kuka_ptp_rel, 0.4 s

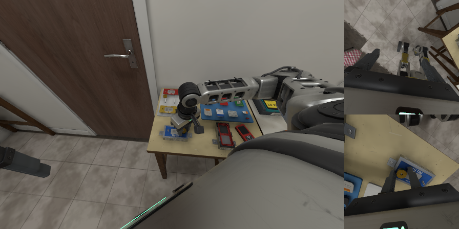R joints 52 61 -75 129 64 -87 -120, 310 -216 41, 0 0 -100, -12 99 0, 32. L joints -23 129 40 139 -58 71 -115, 273 205 252, 0 0 -100, 0 -100 0, 110. Torso joints 416. Base. Head -30 51. Camera 106 -38 483, 55 -31 -78, -50 -87 0

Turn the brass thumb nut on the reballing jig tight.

R: PTP_REL {A1 -4.93, A2 -0.74, A3 5.77, A4 -0.02, A5 -0.99, A6 -2.35, A7 48.41}
R: GRIP(0.0)
